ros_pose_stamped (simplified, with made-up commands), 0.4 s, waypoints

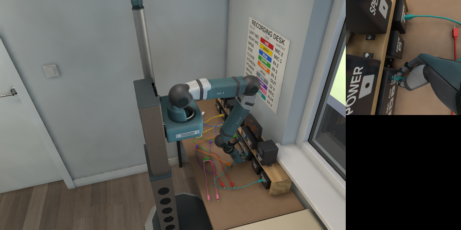R 423 17 43, 72 50 -48, -2 -68 -74, 0, tips 14 37 124, 26 55 126, 7 45 63. Base. Camera -126 -996 1219, 11 79 -60, 97 -21 -9
pose: {position: {x: 0.4230, y: 0.0168, z: 0.0431}, orientation: {x: -0.844, y: 0.166, z: -0.354, w: 0.367}}
gripper: {position: 0.0000}
thumb: {thumb_x: 0.0144, thumb_y: 0.0367, thumb_z: 0.1242}
index: {index_x: 0.0261, index_y: 0.0551, index_z: 0.1257}
middle: {middle_x: 0.0066, middle_y: 0.0451, middle_z: 0.0626}
base: {forward: 0.0000, left: 0.0000, turn_left: 0.000}

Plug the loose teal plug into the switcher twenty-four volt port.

pose: {position: {x: 0.4244, y: 0.0166, z: 0.0450}, orientation: {x: -0.843, y: 0.164, z: -0.356, w: 0.368}}
gripper: {position: 0.0008}
thumb: {thumb_x: 0.0146, thumb_y: 0.0343, thumb_z: 0.1241}
index: {index_x: 0.0206, index_y: 0.0595, index_z: 0.1262}
middle: {middle_x: 0.0066, middle_y: 0.0449, middle_z: 0.0627}
base: {forward: 0.0003, left: 0.0000, turn_left: 0.000}
